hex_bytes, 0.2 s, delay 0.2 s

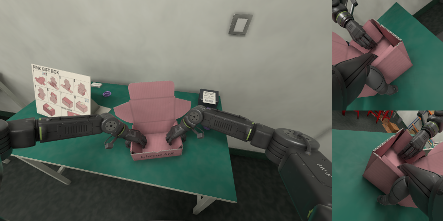R 58 582 352, 11 99 3, -99 12 -11, 56, tips 12 8 104, 17 77 105, 3 77 105, -11 76 102, -24 74 92. L -151 582 326, -11 99 1, -99 -11 -13, 57, tips 12 -7 104, 18 -77 106, 3 -78 105, -11 -76 102, -23 -72 92. Base. Camera 604, 0 71 70, 100 0 0

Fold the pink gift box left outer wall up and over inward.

7FF80180482B7F97FE7BC80080E7FF80180B8007FA7DE80080081A8008008008007FC7FA8027DE80080377D8008008007FE7F9800800802800800800800800800800800800800
